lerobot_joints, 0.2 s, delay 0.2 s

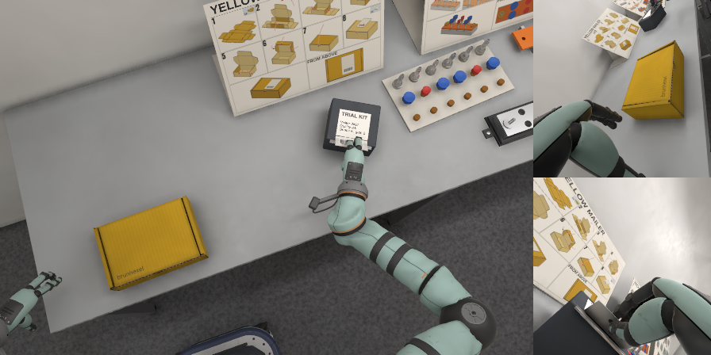R joints 25 80 -44 103 -1 -69 130, 547 -510 946, 61 -36 -71, 61 -35 71, 0, tips 13 36 104, 19 43 105, 4 44 105. L joints 28 46 -3 131 98 -111 44, 420 209 1001, 4 -3 -100, -76 65 -5, 81, tips 13 11 103, 18 -90 104, 3 -89 105. Torso joints 260. Base. Camera 271 -212 1932, 26 -9 -96, -32 -95 0
{"right_j1.pos": 25.4, "right_j2.pos": 80.1, "right_j3.pos": -44.0, "right_j4.pos": 103.4, "right_j5.pos": -1.3, "right_j6.pos": -68.5, "right_j7.pos": 130.1, "right_grip.pos": 0, "right_thumb_x.pos": 13.1, "right_thumb_y.pos": 35.6, "right_thumb_z.pos": 103.5, "right_index_x.pos": 18.8, "right_index_y.pos": 43.4, "right_index_z.pos": 104.7, "right_middle_x.pos": 3.8, "right_middle_y.pos": 43.8, "right_middle_z.pos": 105.1, "left_j1.pos": 28.1, "left_j2.pos": 46.3, "left_j3.pos": -3.3, "left_j4.pos": 130.5, "left_j5.pos": 98.0, "left_j6.pos": -110.9, "left_j7.pos": 43.7, "left_grip.pos": 100, "left_thumb_x.pos": 12.9, "left_thumb_y.pos": 10.6, "left_thumb_z.pos": 103.2, "left_index_x.pos": 18.0, "left_index_y.pos": -89.5, "left_index_z.pos": 104.1, "left_middle_x.pos": 3.4, "left_middle_y.pos": -89.3, "left_middle_z.pos": 105.4, "t1.pos": 260.2, "forward.pos": 0.0, "left.pos": 0.0, "turn_left.pos": 0.0}

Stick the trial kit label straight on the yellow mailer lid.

{"right_j1.pos": 28.4, "right_j2.pos": 83.5, "right_j3.pos": -43.9, "right_j4.pos": 104.3, "right_j5.pos": 0.5, "right_j6.pos": -68.5, "right_j7.pos": 130.0, "right_grip.pos": 0, "right_thumb_x.pos": 14.8, "right_thumb_y.pos": 51.3, "right_thumb_z.pos": 96.6, "right_index_x.pos": 16.8, "right_index_y.pos": 32.5, "right_index_z.pos": 99.6, "right_middle_x.pos": 4.1, "right_middle_y.pos": 35.9, "right_middle_z.pos": 100.8, "left_j1.pos": 28.2, "left_j2.pos": 46.5, "left_j3.pos": -3.3, "left_j4.pos": 130.6, "left_j5.pos": 98.2, "left_j6.pos": -111.0, "left_j7.pos": 44.0, "left_grip.pos": 100, "left_thumb_x.pos": 12.9, "left_thumb_y.pos": 10.8, "left_thumb_z.pos": 103.5, "left_index_x.pos": 17.7, "left_index_y.pos": -89.1, "left_index_z.pos": 104.6, "left_middle_x.pos": 3.2, "left_middle_y.pos": -89.5, "left_middle_z.pos": 105.3, "t1.pos": 259.8, "forward.pos": 0.1, "left.pos": 0.0, "turn_left.pos": 0.0}
